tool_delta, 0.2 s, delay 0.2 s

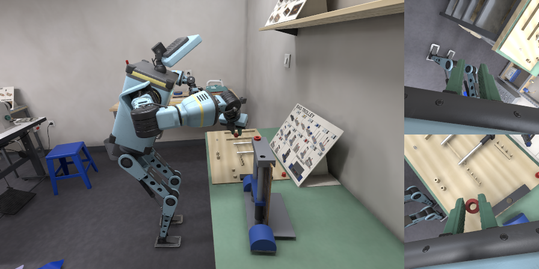R 133 387 877, 21 83 52, 88 6 -46, 22. L -72 469 1704, 21 81 -54, 30 -58 -75, 23. Base. Camera 1403, -3 40 91, 100 7 0

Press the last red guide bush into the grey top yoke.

R473543406486495521478 L500500500
